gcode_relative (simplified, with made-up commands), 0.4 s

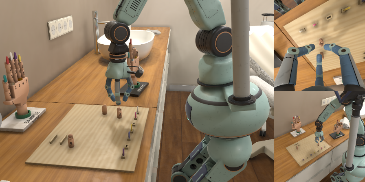R 334 173 83, 0 0 -100, 82 57 0, 29, tips 0 -23 146, 20 11 147, -20 11 146. Base. Camera 150 1108 482, 12 -93 -36, -99 -12 -1

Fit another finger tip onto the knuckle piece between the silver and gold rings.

G91 G1 X0.1 Y6.1 Z-5.7 A-0.4 B0.1 C0.9 S29.0
